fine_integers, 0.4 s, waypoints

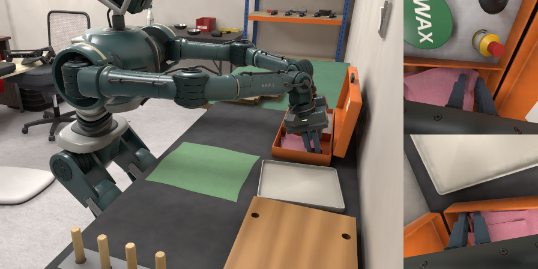R 662 -21 34, 35 -1 -94, -94 0 -35, 11. L 655 96 34, 34 -10 -94, 94 0 34, 18. Base. Camera 665 -967 494, -31 85 -42, 94 35 1
66156,-2137,3394,-20316,20356,-3781,1117,65543,9646,3384,20046,19767,2536,1829,0,0,0

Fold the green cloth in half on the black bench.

65942,-2094,3977,-20316,20352,-3776,1839,65334,9554,3985,20049,19768,2532,1824,-1,-5,2
